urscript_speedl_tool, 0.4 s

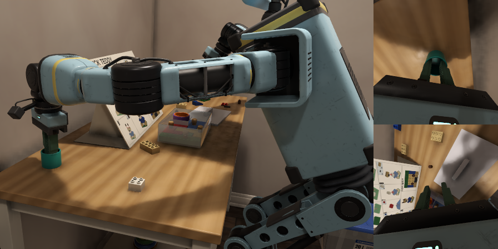R 93 218 1287, -44 90 9, 86 38 34, 29. L -342 360 760, 0 100 0, -71 0 70, 21. Base. Camera 395, 2 32 95, 100 -7 0

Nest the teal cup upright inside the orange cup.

speedl(in_tool([0.000, 0.000, 0.000, 0.00, 0.00, 0.00]), a=5) # right
rq_move(189) # right
speedl(in_tool([-0.081, -0.025, -0.110, 0.00, 0.00, 0.01]), a=5) # left
rq_move(200) # left
set_base([0.000, 0.000, 0.000])
